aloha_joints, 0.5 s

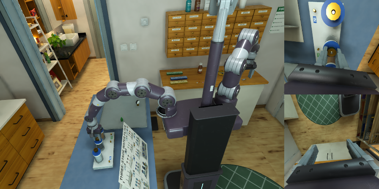R joints 48 2 30 96 1 53 -49, 298 -420 427, 0 0 -100, 0 100 0, 94. L joints 84 62 16 65 0 37 -92, 116 706 150, 0 0 -100, 15 99 0, 29. Torso joints 940. Base. Camera -720 404 1111, 81 -4 -59, -10 -99 -6
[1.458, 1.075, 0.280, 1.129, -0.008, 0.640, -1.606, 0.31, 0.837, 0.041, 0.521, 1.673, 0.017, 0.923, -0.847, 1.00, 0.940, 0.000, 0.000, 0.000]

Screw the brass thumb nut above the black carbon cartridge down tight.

[1.457, 1.077, 0.277, 1.126, -0.007, 0.646, -1.607, 0.47, 0.837, 0.043, 0.521, 1.671, 0.017, 0.923, -0.848, 1.00, 0.940, 0.000, 0.000, 0.000]
